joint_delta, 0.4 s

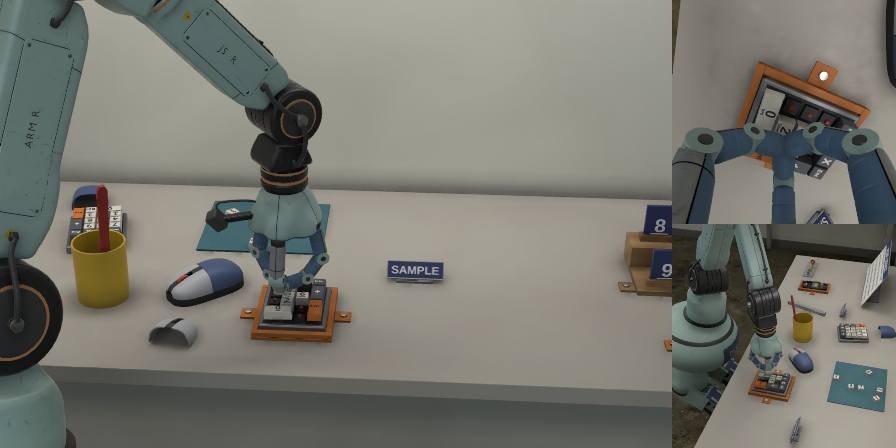R joints 44 9 121 12 43 -47, 271 -264 855, 0 0 -100, 100 -8 0, 0, tips 0 -6 132, 5 3 132, -5 3 132. Torso joints 145. Base. Camera -994 -470 1592, 89 10 -45, 11 -99 0

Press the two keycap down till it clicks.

R499509503502489498500t500503497i494498495m507497495 B500500500
